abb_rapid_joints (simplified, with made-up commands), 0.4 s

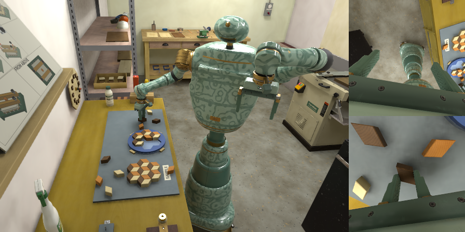R joints -50 20 47 116 78 -102 -81, 63 -522 55, 0 -1 -100, 100 -9 0, 29. L joints 129 32 -110 80 161 -120 86, 481 200 502, 0 0 -100, 0 -100 0, 110. Torso joints 480. Base. Camera 1299 205 935, -80 -31 -52, -39 92 4
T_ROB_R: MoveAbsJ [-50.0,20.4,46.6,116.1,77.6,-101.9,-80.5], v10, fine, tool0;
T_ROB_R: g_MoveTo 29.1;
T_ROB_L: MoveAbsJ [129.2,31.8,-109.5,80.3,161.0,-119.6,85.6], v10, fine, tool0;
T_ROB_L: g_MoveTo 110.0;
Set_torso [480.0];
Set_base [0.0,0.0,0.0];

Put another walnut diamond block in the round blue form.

T_ROB_R: MoveAbsJ [-51.1,25.3,46.9,124.5,85.3,-110.6,-54.4], v150, fine, tool0;
T_ROB_R: g_MoveTo 21.2;
T_ROB_L: MoveAbsJ [129.0,31.8,-109.5,80.3,160.8,-119.5,85.6], v10, fine, tool0;
Set_torso [480.9];
